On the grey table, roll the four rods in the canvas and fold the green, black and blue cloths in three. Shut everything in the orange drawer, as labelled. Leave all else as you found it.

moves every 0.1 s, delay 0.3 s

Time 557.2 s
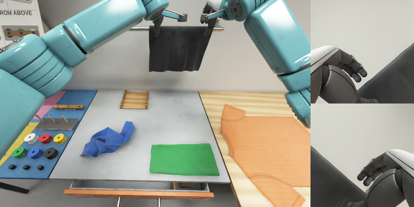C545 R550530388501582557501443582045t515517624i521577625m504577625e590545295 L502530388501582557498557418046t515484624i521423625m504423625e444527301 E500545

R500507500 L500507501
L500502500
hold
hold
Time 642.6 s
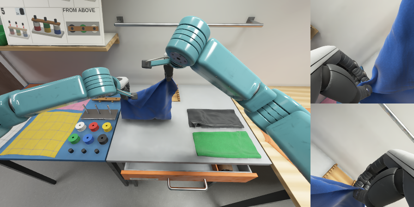C545 R513563346501598519501481598000t515542622i520555624m504555624e574556298 L469588347501598519498519402000t516458622i520443624m504445624e399554288 E500545

R500511488497501500500e508494500 L500511488497500500500
R501511488497501500500e509492500 L500511488497500500500
R501511488496500500500e509493499 L500512488497500500500
R500511488e508493499 L501512487497500500500
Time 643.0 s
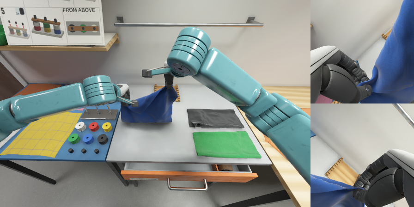C545 R513568341500599514501486599000t515543622i520555624m504555624e576558297 L469593342500599514498514401000t516458622i520443624m504445624e399556287 E500545

R500511488497500500500e508493500 L501511488497500500500
R501511487496500500500e507493500 L500511488497500500500
R501510488496500500500e507492500 L500510488497500500500
R501510488497500500500e507491499 L500510487496500500500
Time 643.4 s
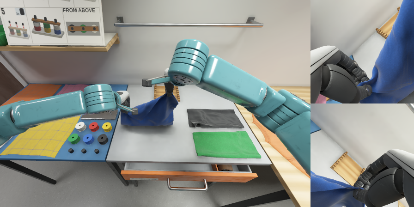C545 R513573336500599510502490599000t515543622i520555624m504555624e580555297 L469598336500599510498510401000t516458622i520443624m504445624e398558286 E500545

R500511488497500500500e506491499 L500511487496500501500
R500511488496500500500e506491500 L500511488497500500500
R501511487496500500500e506491500 L501510488497500500500
R501510488496500500500e505491500 L500510488496500500500
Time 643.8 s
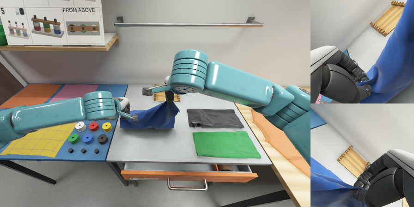C545 R514578330500600505502495600000t515543622i520555624m504555624e583552296 L469603331500600505498505400000t516458622i520443624m504445624e397560285 E500545

R501510488496500500500e504492499 L500510487496500500500
R501511487496500500500e503497499 L500510487497500500500
R500511487497500500500 L500510488497500500500
R500511488497500500500 L500511488496500500500
